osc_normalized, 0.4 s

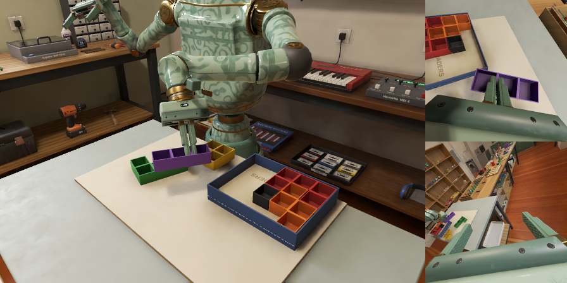R 435 -410 1135, 79 45 -42, 39 -89 -23, 110. L 590 359 916, 35 53 -77, 84 -54 1, 4. Camera 1000 815 1275, -64 -60 -48, -67 74 -3

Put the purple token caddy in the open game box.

[0.000, 0.000, 0.000, 0.000, 0.000, 0.000, -1.00, -0.263, 0.276, -0.004, -0.004, 0.002, 0.428, 1.00]
